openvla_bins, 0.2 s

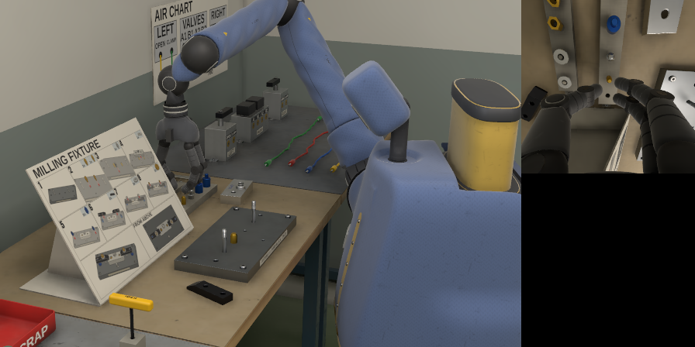R -202 25 2009, 3 95 31, 94 8 -33, 18, tips 0 -21 176, 15 20 178, -15 20 178. Base. Camera 766, 2 -94 -33

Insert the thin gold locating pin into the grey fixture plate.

126 128 127 128 128 128 30 128 128 128 128 128 128 128 128 128 128 128 128
